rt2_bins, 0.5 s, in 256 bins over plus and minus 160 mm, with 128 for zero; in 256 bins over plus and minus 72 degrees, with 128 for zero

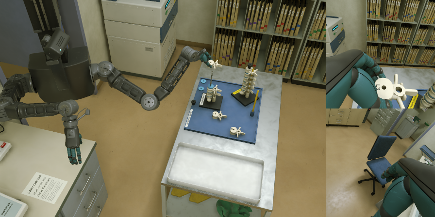R 591 72 326, 3 2 -100, 99 -12 3, 96, tips 15 -12 123, 21 106 124, 4 106 125, -13 107 122. L 75 882 312, 16 60 -78, 97 -26 0, 41, tips 16 -16 125, 24 -72 125, 6 -71 125, -10 -43 56. Base. Camera 1598 290 1604, -68 13 -72, 21 98 -2

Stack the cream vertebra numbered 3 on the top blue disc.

0 128 128 128 128 128 128 0 128 128 128 128 128 128 128 128 128 128 128 128 155 129 123 127 129 127 186 128 128 128 128 128 128 128 128 128 128 128 128 128 128 128
